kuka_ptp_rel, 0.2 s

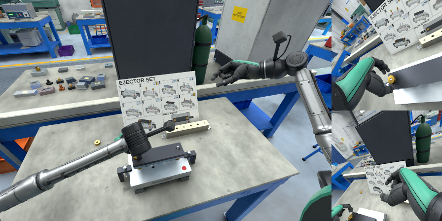R joints 21 44 13 93 88 -76 24, 517 -329 365, 6 84 -54, 100 -8 0, 16, tips 15 25 124, 15 68 125, 6 44 74, -10 40 66, -22 39 60. L joints 54 21 -76 108 19 -100 88, 431 -4 165, 0 0 -100, -97 -26 0, 40, tips 15 -19 124, 23 -74 126, 6 -74 125, -10 -40 66, -21 -39 60. Torso joints 370. Base. Head -15 39. Camera 93 -22 638, 74 -20 -65, -26 -97 1

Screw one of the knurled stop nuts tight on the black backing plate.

R: GRIP(15.4)
L: PTP_REL {A1 -0.84, A2 -0.12, A3 -0.65, A4 -1.13, A5 -1.00, A6 1.34, A7 0.27}
L: GRIP(29.9)
L: SET_thumb({thumb_x 1.0, thumb_y -6.4, thumb_z -1.0})
L: SET_index({index_x 0.0, index_y 3.5, index_z -1.0})
L: SET_middle({middle_x 0.0, middle_y 2.1, middle_z 0.0})
L: SET_ring({ring_x 0.2, ring_y 0.0, ring_z -1.4})
L: SET_little({little_x -0.3, little_y -1.0, little_z -2.2})
